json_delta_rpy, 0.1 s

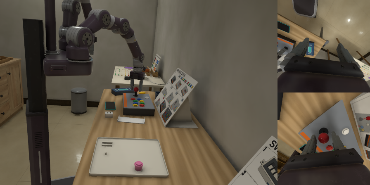R 487 41 962, 0 0 -100, 73 -68 0, 51. L 235 373 1169, 0 0 -100, 0 100 0, 94. Base. Camera -138 -1321 1380, 41 87 -28, 91 -41 7

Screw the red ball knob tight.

{"right": {"position": {"x": 0.3, "y": 0.0, "z": 1.3}}}
